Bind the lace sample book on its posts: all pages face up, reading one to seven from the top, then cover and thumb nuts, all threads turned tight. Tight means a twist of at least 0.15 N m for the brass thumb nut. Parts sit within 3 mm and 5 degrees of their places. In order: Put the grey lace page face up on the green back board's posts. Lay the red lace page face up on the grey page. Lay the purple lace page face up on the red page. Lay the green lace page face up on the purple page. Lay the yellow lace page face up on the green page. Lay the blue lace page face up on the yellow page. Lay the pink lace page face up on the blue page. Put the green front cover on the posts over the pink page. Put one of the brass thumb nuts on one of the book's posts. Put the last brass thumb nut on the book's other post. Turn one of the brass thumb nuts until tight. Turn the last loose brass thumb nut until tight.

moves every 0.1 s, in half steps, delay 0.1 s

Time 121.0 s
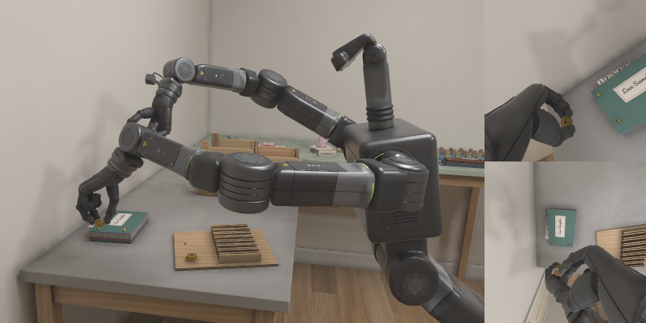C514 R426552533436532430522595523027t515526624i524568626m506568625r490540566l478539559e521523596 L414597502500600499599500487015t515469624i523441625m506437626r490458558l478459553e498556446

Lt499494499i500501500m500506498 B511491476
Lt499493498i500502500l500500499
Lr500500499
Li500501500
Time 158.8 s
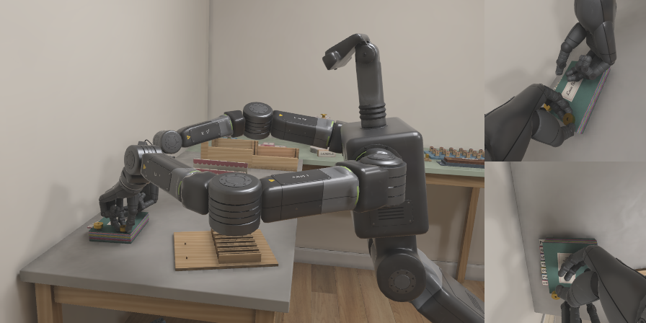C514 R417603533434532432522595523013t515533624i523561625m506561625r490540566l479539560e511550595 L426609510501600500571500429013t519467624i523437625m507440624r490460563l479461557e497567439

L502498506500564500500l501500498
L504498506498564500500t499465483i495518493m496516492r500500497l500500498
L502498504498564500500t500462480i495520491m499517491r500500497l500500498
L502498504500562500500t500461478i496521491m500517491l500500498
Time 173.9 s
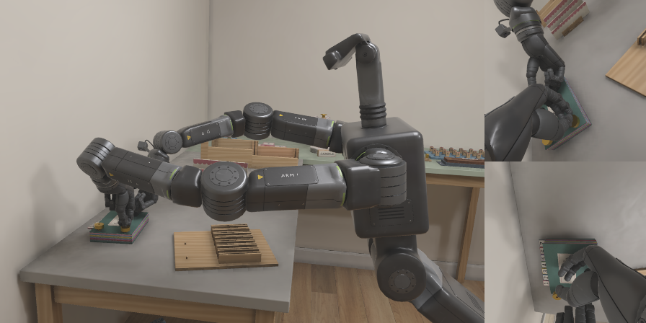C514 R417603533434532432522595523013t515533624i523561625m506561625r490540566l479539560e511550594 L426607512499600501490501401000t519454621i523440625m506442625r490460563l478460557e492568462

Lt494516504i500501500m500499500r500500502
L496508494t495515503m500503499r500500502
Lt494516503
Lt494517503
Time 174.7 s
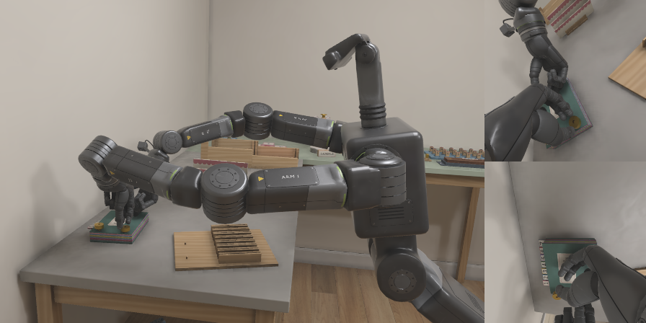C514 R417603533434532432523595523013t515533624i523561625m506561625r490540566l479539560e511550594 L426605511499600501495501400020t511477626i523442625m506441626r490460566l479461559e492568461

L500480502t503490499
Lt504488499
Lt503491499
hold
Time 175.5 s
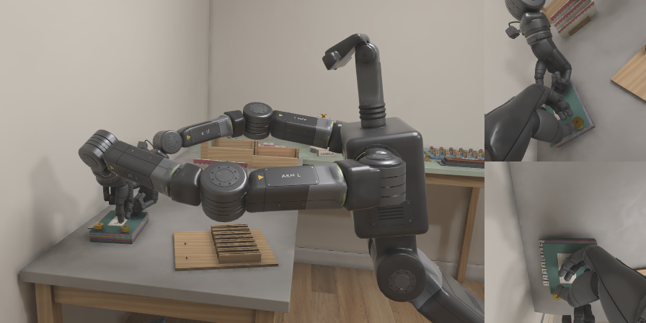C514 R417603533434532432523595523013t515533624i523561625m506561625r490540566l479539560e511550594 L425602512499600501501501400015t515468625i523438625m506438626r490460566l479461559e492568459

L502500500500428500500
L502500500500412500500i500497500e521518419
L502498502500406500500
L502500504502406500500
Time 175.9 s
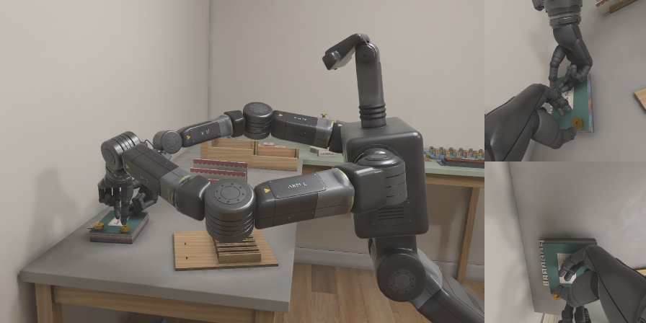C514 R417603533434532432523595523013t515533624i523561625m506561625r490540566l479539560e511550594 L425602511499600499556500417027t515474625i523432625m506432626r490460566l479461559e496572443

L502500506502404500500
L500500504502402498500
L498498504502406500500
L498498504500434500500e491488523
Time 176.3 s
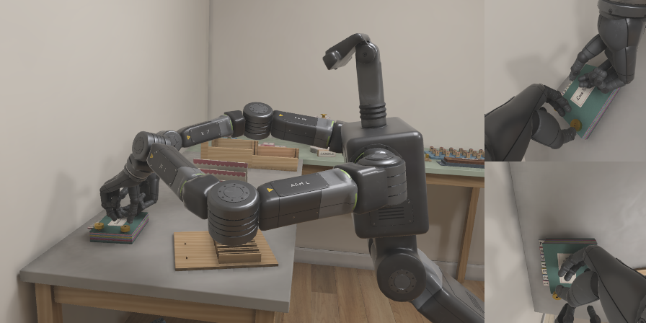C514 R417603533434532432523595523013t515533624i523561625m506561625r490540566l479539560e511550594 L426603511499600500596501470027t515474625i523432625m506432626r490460566l479461559e496571443

L500498502500470500500
hold
hold
hold
L504504500
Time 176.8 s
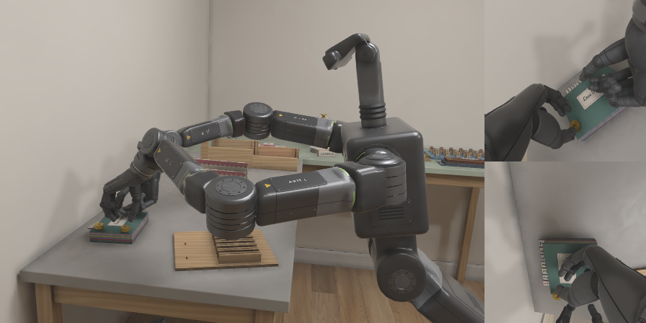C514 R417603533434532432523595523013t515533624i523561625m506561625r490540566l479539560e511550594 L426603511499600500599501483027t515474625i523432625m506432626r490460566l479461559e496570444

L506508500
L508514498500500498500
L506518498
L504520500
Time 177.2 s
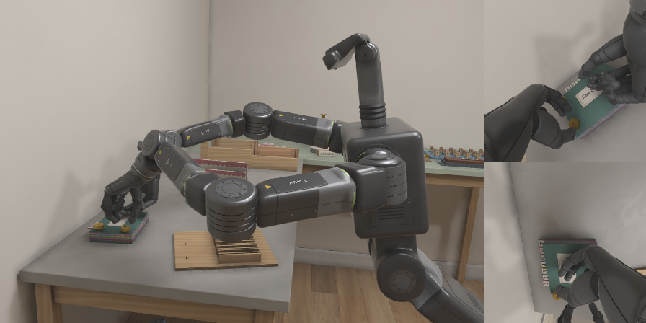C514 R417603533434532432523595523013t515533624i523561625m506561625r490540566l479539560e511550594 L427605511500600500599500483027t515474625i523432625m506432626r490460566l479461559e496571443

L502518502
L500514502
L500510500
L500506500
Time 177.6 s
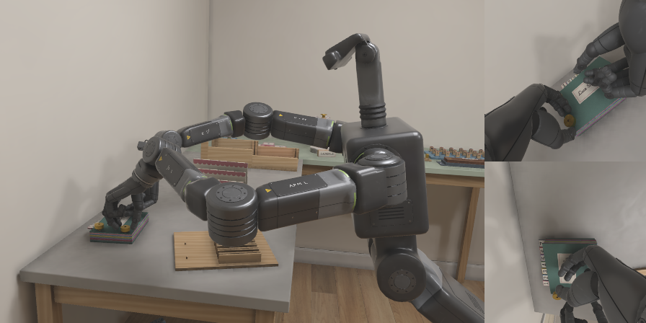C514 R417603533434532432523595523013t515533624i523561625m506561625r490540566l479539560e511550594 L427608511500600500599500483027t515474625i523432625m506432626r490460566l479461559e496573443

hold
hold
hold
L500498502500504500500t500493500i500505500m500506500
L500498502500510500500
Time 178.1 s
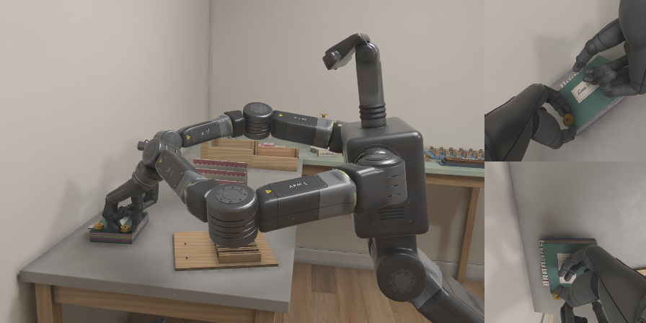C514 R417603533434532432523595523013t515533624i523561625m506561625r490540566l479539560e511550594 L427609511500600500599500483027t515474625i523432625m506432626r490460566l479461559e497573443

L500500502500522500500t500493500i500505500m500506500
L500500502500534500500t500499499i500505500m500505499
L500500502500548500500i500505500m500501499
L500500502500556500500t501481494i499507498m500509496r500500499l500500499
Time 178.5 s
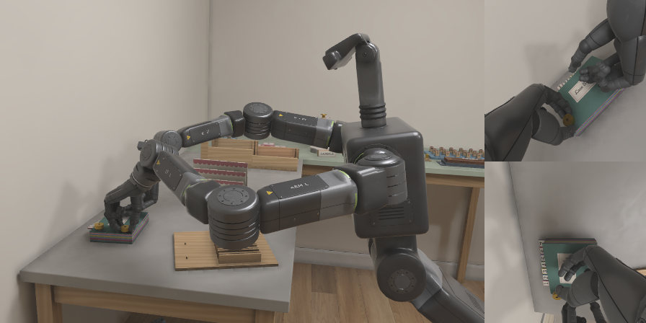C514 R417603533434532432523595523013t515533624i523561625m506561625r490540566l479539560e511550594 L427609511500600500594500465018t515470625i524437626m506438626r490460566l479461559e498574440

L500500500500562500500t503464485i498514494m499516492r500500497l500500497
L500498500500562500500t505453474i497520490m499522488
L500498502500562500500t502459478i497519491m499519490r500500497
L498498502500562502500t500457475i496522490m500521489r500500497l501499498
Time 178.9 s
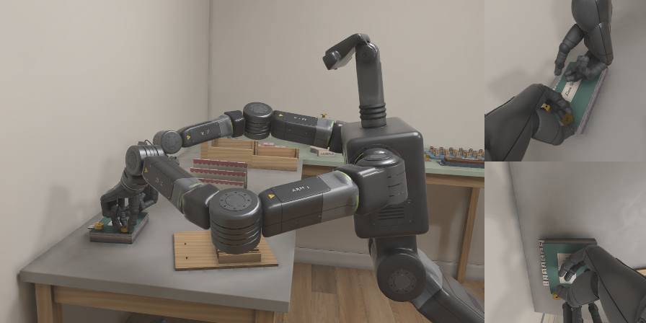C514 R417603533434532432523595523013t515533624i523561625m506561625r490540566l479539560e511550594 L428609511501600500570499429009t521465624i525441624m503439625r490460563l479461557e498575440

L496496500500564502500t498461477i495517492m502522488l501499498
L498498502500564500500t494462479m500521489r500500497l501499498
L500496504498564500500t490465481i495517493m499517491r500499497l500500498
L502496502498562500500t487470484i497517493m501514492l500500498
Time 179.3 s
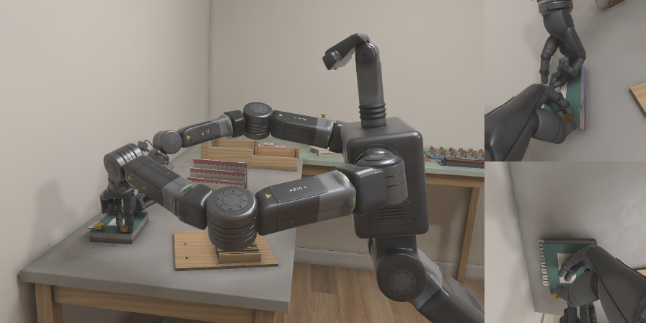C514 R417603533434532432523595523013t515533624i523561625m506561625r490540566l479539560e511550594 L427609511500600500532500405004t528460622i523440624m503443624r490460560l479460554e495575448

L500496502500548500500t492472486i497516494m502513493r500499497l500500498
L502498502500532500500t490480490i497514495m502512494l500499498
L504498502500524500500t488484493i497513496m501510495r500499498
L504498502498522500500t487490496i498512496m501508496
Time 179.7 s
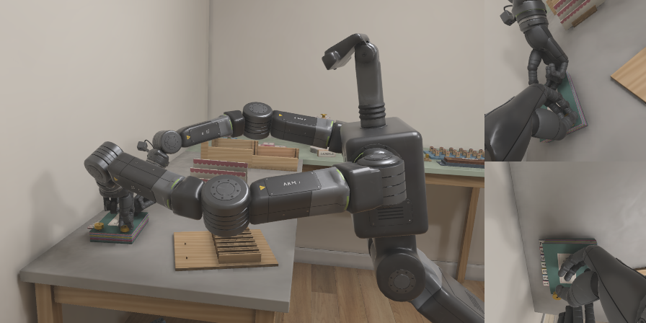C514 R417603533434532432523595523013t515533624i523561625m506561625r490540566l479539560e511550594 L427609511500600501503501400000t532452619i524438625m504444624r490459557l478459552e493572456

Rm502515503 L504498502498520500500t485495499i498510497m501506497r499499499l500499499
L504500502498520500500t484499501i498509498m501503498r499498499
Lt484502502i499507498m501502498
L504500502498506502500t484504503i499506498m501500499r500499500
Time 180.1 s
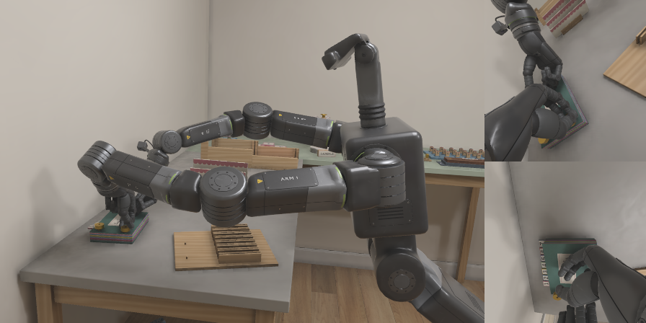C514 R417603533434533432523595523014t515533624i523561625m507562626r490540566l479539560e511550594 L427609511500600501489501401000t533451619i524437626m504445625r490457556l478458551e492569462

Rm502514501 Lt483506503i499505498
Lm501502499l501501501
Rm501513501 Lt488500500i500503499m501504498
L498500502500500500500t489498499i500504499m501506497
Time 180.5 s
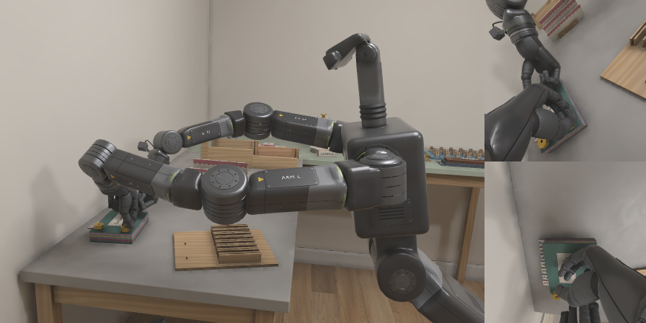C514 R418603533434532432522595523014t515533624i523561625m507561626r490540566l479539560e511550594 L428608511500600501487501401000t528455621i523441624m505441625r490457556l478458551e492569462

Rm501514501
hold
Rm501514501 Ll500499499
Lt491497500
L496502496498494500500t490499500i499500500m500503498r500501501l500500501
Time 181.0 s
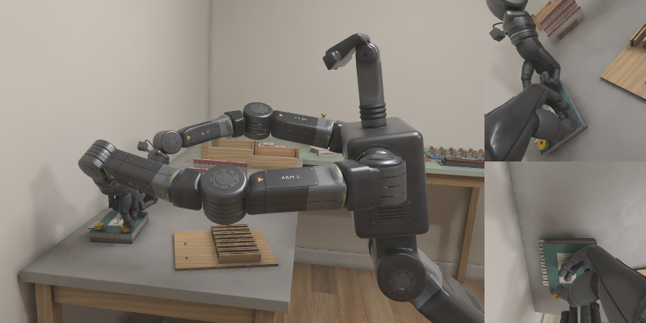C514 R417603533434532432523595523013t515533624i523561625m506560624r490540566l479539560e511550594 L428608512500600501487502401000t527456621i523444624m506442625r490457556l478458551e492569462

Rm501516503 L494504494496484502500t489508502i500495501m500497500r500500503l501502503
L494506492496460502500t490516503i500491501m500492500r500502508l501503507
L494504494498434500500t490518503i501490501m500492500r500502508l500501504
Rm500515502 L494506494498418500500t488519504m500493501r500502506l500501502
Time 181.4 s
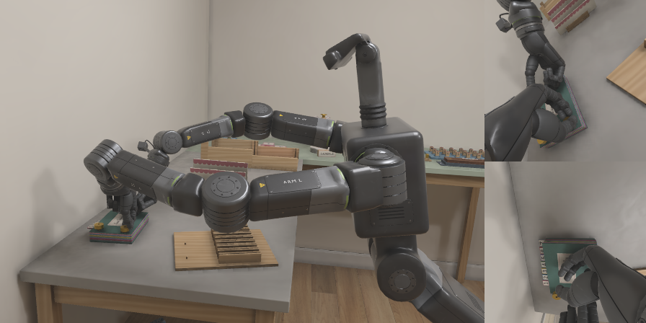C514 R417603533434532432522595523013t515533624i523561625m506561625r490540566l479539560e511550594 L428608511500600500512500401014t525464622i523436625m506435625r490459563l479461556e494573453

L496508496498408500500t486516502i500497501m500497501r500501503l500500502
L500504502500404500500t492506500
L502498504502404502500t498499500r500500501e514512465
Rm501515502 L502498504502404502500t502496500l500500502
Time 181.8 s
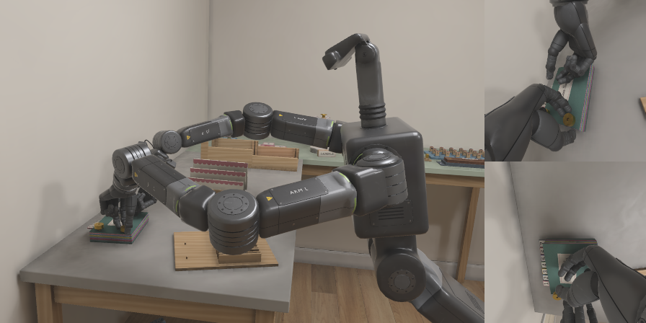C514 R417603533434532432523595523013t515533624i523561625m506561625r490540566l479539560e511550594 L427609510500600499571499430030t512477624i523433626m506432626r490460566l478461558e498577441

L502498504500402500500
L500498502500408500500t502498500l501500501
Rm502515502 L500498504500442502500
L500498502
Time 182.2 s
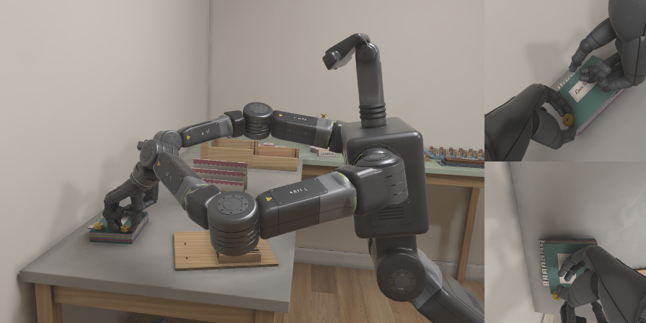C514 R417603533434532432523595523013t515533624i523561625m506561625r490540566l479539560e511550594 L427609511500600500598500482027t515474625i523433626m506432626r490460566l479461559e497577444

Rm502516502
hold
Lt500499500i500502500m500501500
L500500502500502498500t500495500i500506500m500506500
L500500500500506498500i500507500
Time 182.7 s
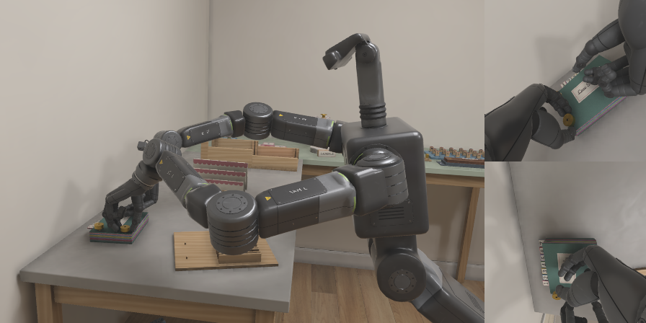C514 R417603533434532432523595523013t515533624i523561625m506561625r490540566l479539560e511550594 L427609511500600500599500483025t515474625i523434626m506433626r490460566l479461559e497577444

L500500500500516500500t500495500i500507500m500506500
L500500500500528500500i500501500m500505500
L500500502500542500500t501482494i498511496m499509496r500500499l500500499
L500500502500554500500t504466485i497519492m499516492r500500497l500500497
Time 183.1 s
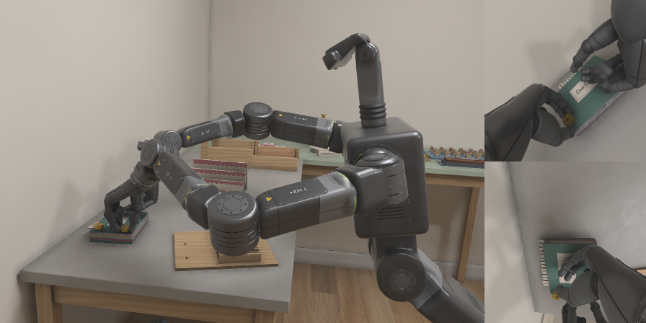C514 R417603533434532432523595523013t515533624i523561625m507561625r490540566l479539560e511550594 L427609510500600500595500469017t515470625i524437627m506439626r490460566l479461559e498577442

L502500502500560500500t504464482i497521491m499516490
Rm501516503 L500498502500562500500t501473488i498516494m500511494r500500497
L500498504500564500500t499470486i496519493m500512494r500500497l501499498
L502498504500564500500t497466483i495522491m500514493l501499498
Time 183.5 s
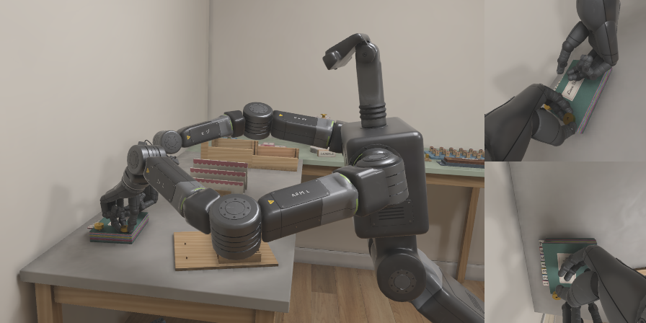C514 R417603533434532432523595523014t515533624i523561625m507561626r490540566l479539560e511550594 L427609510500600499574499433012t522467624i525438626m505442624r490460563l479461556e498578441

L502498506500554502500t495463480i495524489m500515492r500500497l501499498
Rm501514501 L502498504500538500500t493465482r500500497l500500498
L502498502500526500500i500523490m500514493l500500498
L500498500500522500500t492463480i504524489m500515492r500499497l500500498
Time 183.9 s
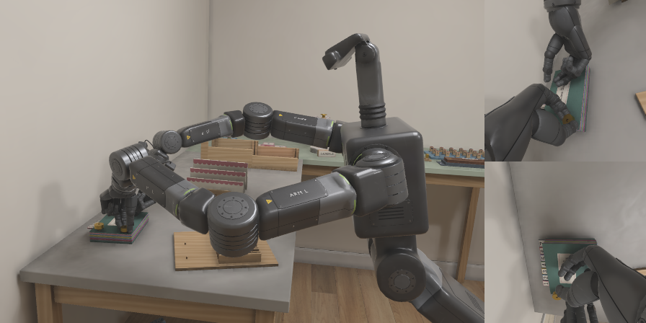C514 R417603533434532432523595523014t515533624i523561625m506562626r490540566l479539560e511550594 L427609511500600500548500412011t523466623i516438625m505441624r490460559l479460554e497578444

L500498500500520500500i502525489m500516492l500499498
L502498500498522500500t490464481i499523490m499515493
L500498502500494500500t488465481m499514493r499499499
hold
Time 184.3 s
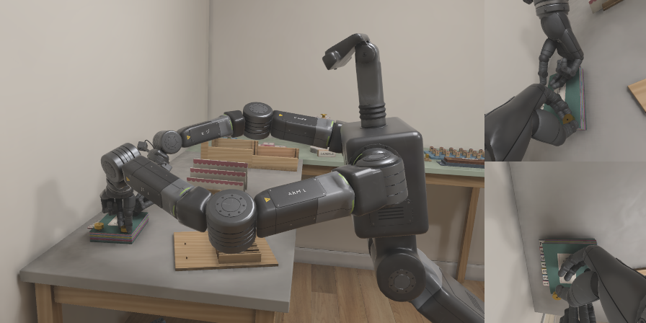C514 R417603533434532432523595523013t515533624i523561625m506561625r490540566l479539560e511550594 L427609511500600500535500406011t523466623i521438625m505441624r490459557l478459552e496578446

hold
Rm501514501 Lt490464481m501516492r500499499
hold
L500500502
hold
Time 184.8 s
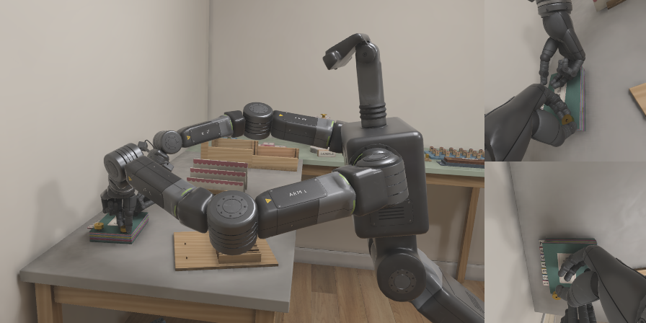C514 R417603533434532432522595523013t515533624i523561625m506560624r490540566l479539560e511550594 L427609511500600501542501409013t520467624i519438625m506440625r490458556l478459551e497578445

hold
Rm501516503
Lt496475490i501518493m500511495
L498500500500502500500t497494498i501504499m500503499
Rm501516502 L498496500500504500500t500501500i500499500m500499500
L498490500500502500500t499501500i499498500m500498500
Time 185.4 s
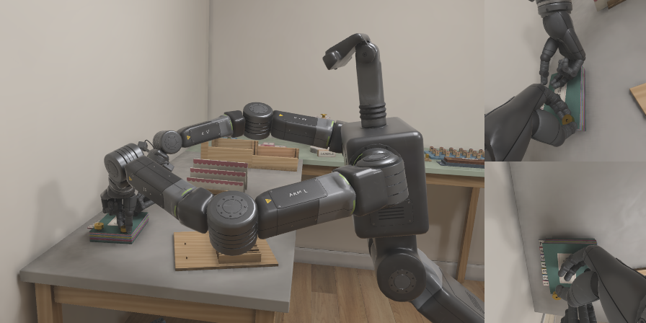C514 R417603533434532432523595523013t515533624i523561625m506561625r490540566l479539560e511550594 L427609511500600501542501409014t522468624i520438626m506440625r490458556l478459551e497578445

L498480502500496500500t498501500i499498500m500498500
L496468502500488500500t498502500i499498500m500498500
L488464505498474500500t497506500i500493500m500493500r500501502l500501502
L478476507498450498500t497507500i501494500m500492500r500503503l500501504
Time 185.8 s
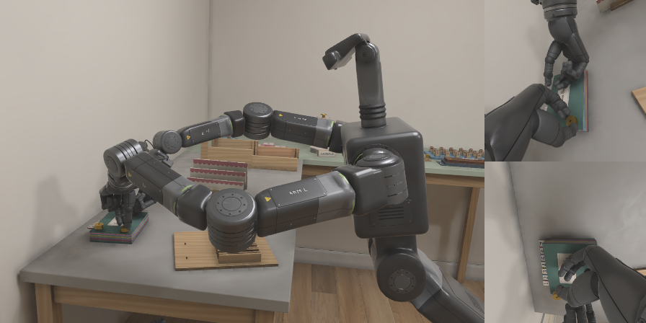C514 R417603533434532432523595523013t515533624i523561625m506561625r490540566l479539560e511550594 L426604511500600501547501411019t520470624i519435626m505437625r490458556l478459551e496575445

L467488512500426498500t496505500i503496500m501494500r500501506l500501503
L461496514500412500500r500501504l501501505
L459500514500406500500t497501500i503500499r500500503
L457500514500402500500i502500499m500499500r500500502l501501504
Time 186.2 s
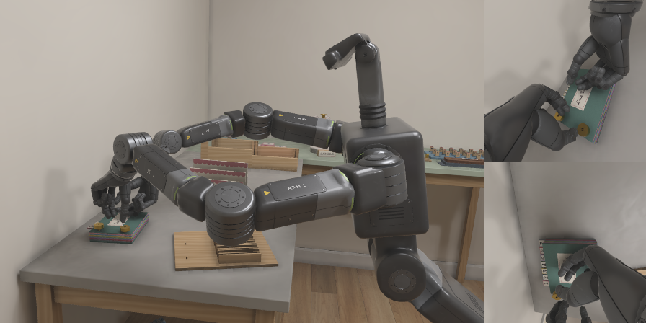C514 R417603533434532432523595523013t515533624i523561625m506561625r490540566l479539560e511550594 L419602513501600500585499447031t517476624i521430626m506430625r490460562l478460556e494573450

L455500515500400500500i502500500r500500502l500500502e482474577
L457500514498404500500r500500502e485468597
L461500512498412502500r500500502l500500501e490470609
L470500510498432502500r500500502e498476598
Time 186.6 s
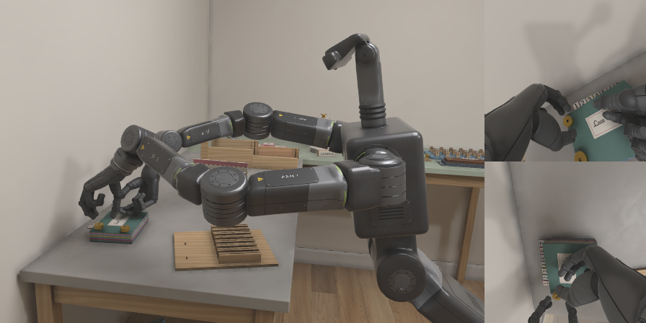C514 R417603533434532432523595523013t515533624i523561625m506561625r490540566l479539560e511550594 L410602515501600500599499513032t515477624i524430625m506430625r490460564l478461559e491567468

L482502507498454500500e502480574
L492502502e502490540
L498500500500494500500
hold
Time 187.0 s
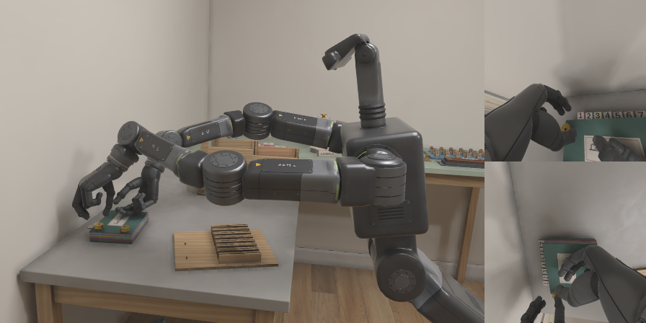C514 R417603533434532432523595523013t515533624i523561625m506561625r490540566l479539560e511550594 L407602516500600500592500540032t515477624i524430625m506430625r490460566l478461560e492565478

hold
L502506502i500501500
L504514502t500499500
L504520502t501488498i499506499m500505499r500500499l500500499
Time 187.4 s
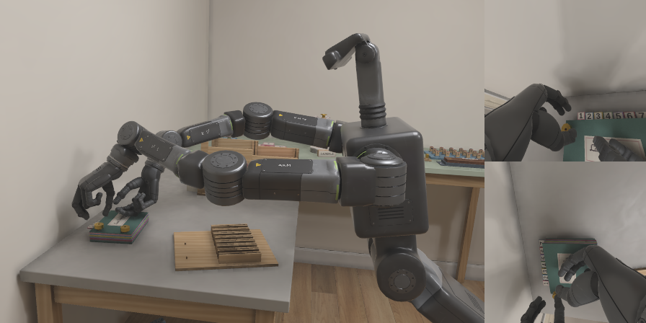C514 R417603533434532432523595523013t515533624i523561625m506561625r490540566l479539560e511550594 L407603516500600500592500540032t515477624i524430625m506430625r490460566l479461560e492566477

L502522502t500498500i500502500m500501500r500500501l501500500
L502520502t500493499i500504499m500503499r500499500
L500516498t502480494i499511497m500510497r500499498l500500498
L497508490t500499500i500501500m500501500r500499500l500501500
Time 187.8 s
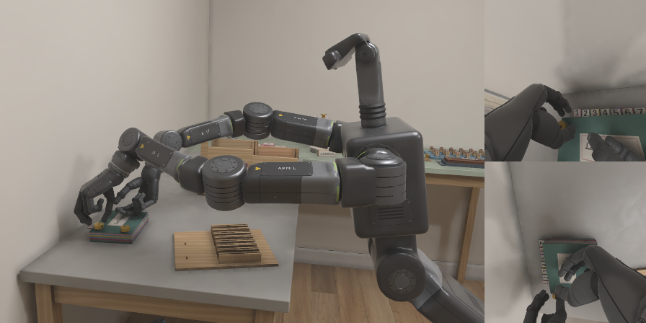C514 R417603533434532432523595523013t515533624i523561625m506561625r490540566l479539560e511550594 L407608516500600500592500540022t515470623i523435625m506432624r490460566l479461559e492568476

L497502482t501489497i499505499m500505499r500500498l500500499
L501500474t498514504i501493502m500495503r500500501l500500501
L506500468t498512503i501495501m500497502r500501501
L512502463498500500500t495515503
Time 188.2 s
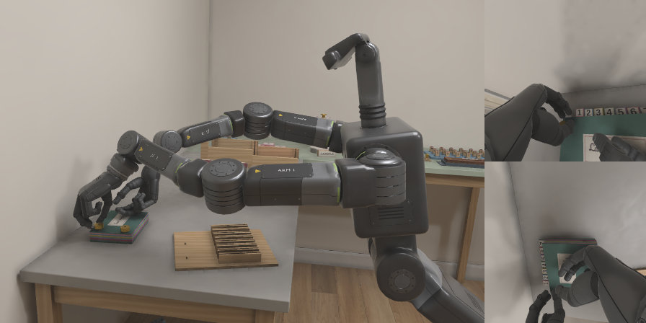C514 R417603533434532432523595523013t515533624i523561625m506561625r490540566l479539560e511550594 L407608513500600500592500540013t520464623i523437625m506436624r490459565l479461559e492569472

L520504465t491512501
L531502478t490504500
Rm502517503 L538498502t495499499
L525500525t500496500
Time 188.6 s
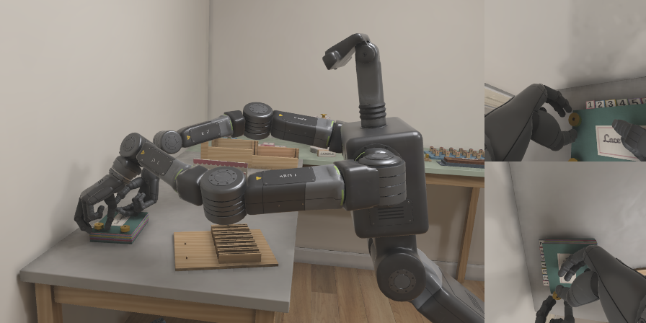C514 R417603533434532432523595523013t515533624i523561625m506561625r490540566l479539560e511550594 L412608508500600500592501540030t513479625i524433625m506433625r490460566l478461559e492572463

L502500536t502495500
L489500547t503496500e497484550
R502526504m501515501 L483498547i499508499
L475498523i499509499
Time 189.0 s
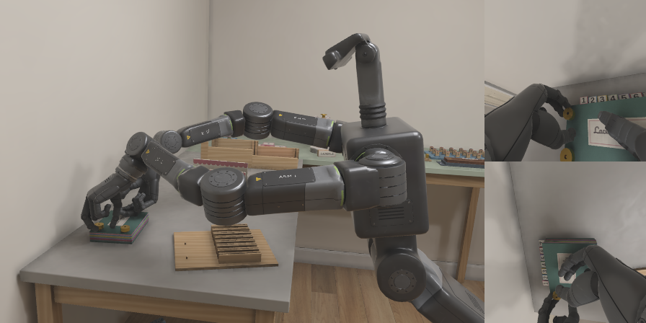C514 R417603533434533432523595523014t515533624i523561625m507562626r490540566l479539560e511550594 L412608513500600499591501541030t514474625i524429626m506429627r490460566l478461559e492570470

Rm501514501 L468498498i499504499m501506498
L477498475i500499500m500506498
L494500468m500501499
L510500467
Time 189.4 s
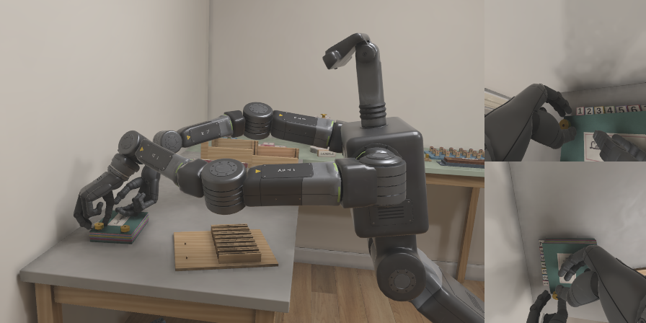C514 R417603533434532432523595523013t515533624i523561625m506561625r490540566l479539560e511550594 L407608513500600500592500540026t517475625i523434625m506434625r490460566l478461559e492569472

L518500469t496497499
L531502480m500499501
L538500502t497496499
L523500523t500499500
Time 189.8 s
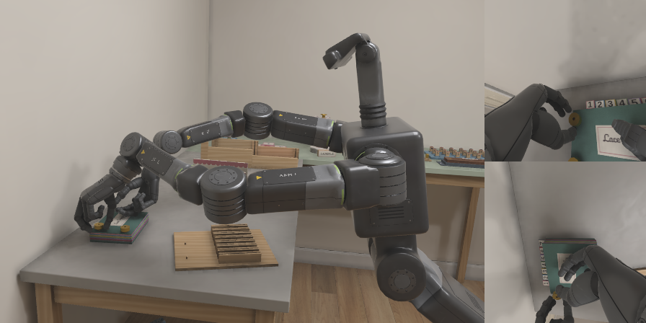C514 R417603533434532432523595523013t515533624i523561625m506561625r490540566l479539560e511550594 L412608508500600500592501540025t515473624i523433625m506433625r490460566l478461559e492572463

L500500538
L489500549t501501500i500505499
L483500547i501508499
Rm500515501 L475500523i500509499m500503499
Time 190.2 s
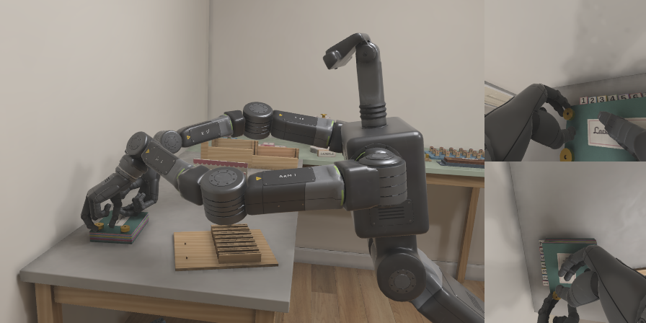C514 R417603533434533432523595523013t515533624i523561625m507561625r490540566l479539560e511550594 L412608513500600499591501541030t515473624i524429626m506428627r490460566l478461559e492571471

L468498498i500504499m501507498
L479498475i500499500m500506498
L494498466m500501499
Rm501517503 L510500467m500499500
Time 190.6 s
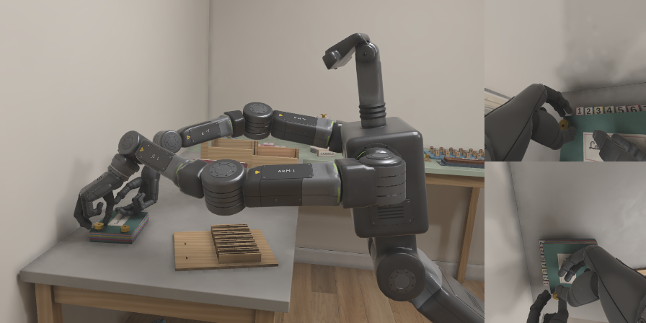C514 R417603533434532432523595523013t515533624i523561625m506560624r490540566l479539560e511550594 L408608513500600500592500540025t517475624i524435625m506434625r490460566l478461559e492570472

L518500467t497498500e499504450
Rm502517503 L531500482t496495499
L538500502t497496500
L523500525t500499500
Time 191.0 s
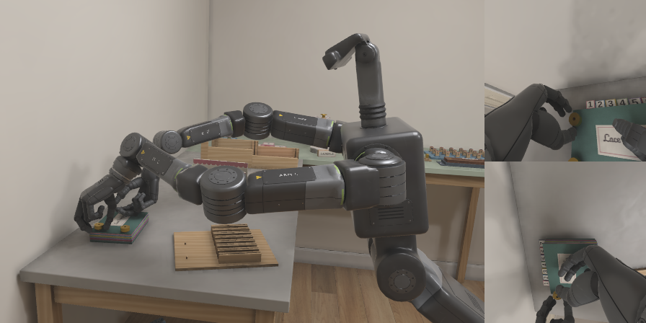C514 R417603533434532432523595523013t515533624i523561625m506561625r490540566l479539560e511550595 L412608508500600500592501540026t515474624i524433625m506433625r490460566l478461559e492571463

L500500536
L489500547i499506499
L484500545i499509499
L475500523i499509499
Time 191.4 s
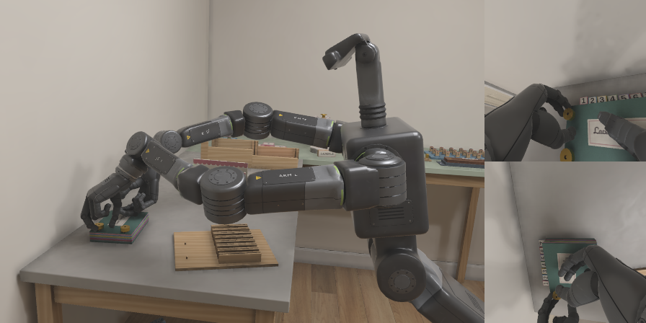C514 R417603533434533432523595523013t515533624i523561625m507561625r490540566l479539560e511550594 L412608513500600499591501541029t515473624i524429626m506428626r490460566l478461559e492570470

L468500498i500504499m500507498
L479500475i500499500m500506499
L496500466m500502500
L510500467m500499500
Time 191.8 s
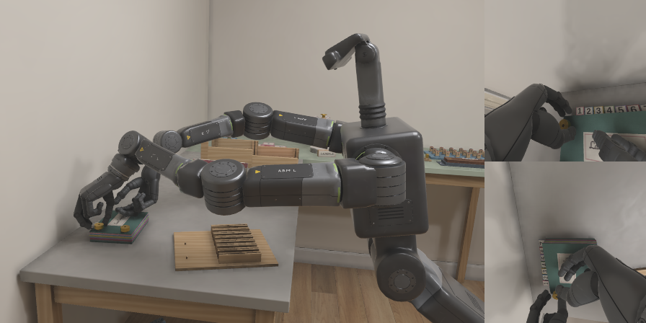C514 R417603533434532432523595523013t515533624i523561625m506561625r490540566l479539560e511550594 L408608513500600500592500540025t517474625i523435625m506434625r490460566l478461559e492569471

L518500469i500499500
L529500482t496496499m500499500
L536500502
Rm501516502 L523500525
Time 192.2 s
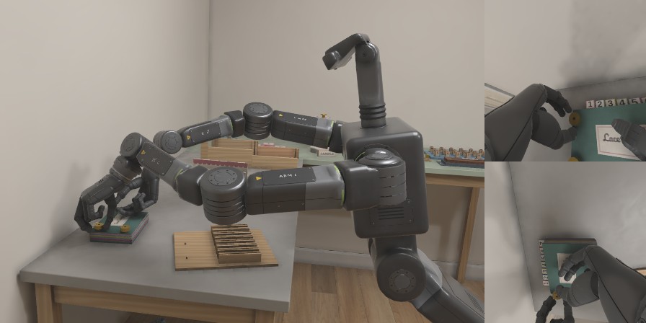C514 R417603533434532432523595523013t515533624i523561625m506561625r490540566l479539560e511550594 L412608508500600500592501540025t515474624i523433625m506433625r490460566l478461559e492572463

L502500536
L489500547t501500500
L483500547i500508499
L475498525i500509499
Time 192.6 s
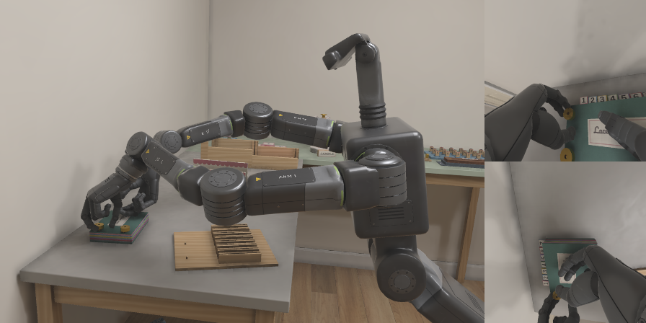C514 R417603533434533432523595523013t515533624i523561625m506561625r490540566l479539560e511550594 L412608513500600499591500541029t515473624i524429626m506429626r490460566l478461559e492571471

L470498498m500506498
L478498473i501500500m500506498
L494500468i500498500m500502500e498496472
L508500467t499500500m500500501
